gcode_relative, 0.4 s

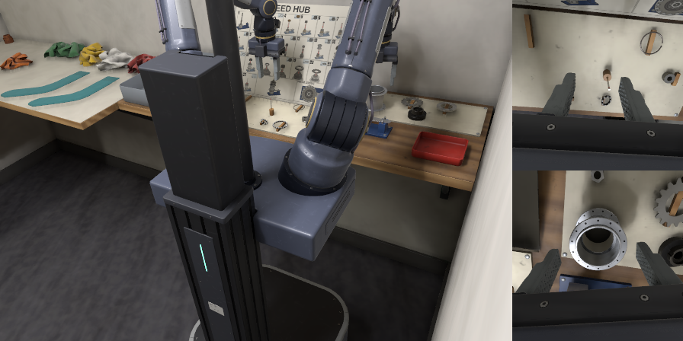R 562 -141 942, 0 0 -100, 26 -97 0, 88. L 431 182 973, 0 0 -100, 0 -100 0, 50. Base. Camera -661 -476 1501, 67 46 -58, 51 -86 -9

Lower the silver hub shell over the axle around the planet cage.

T1 G91 G1 X0.0 Y0.6 Z0.1
T2 G91 G1 X2.4 Y89.0 Z-24.1
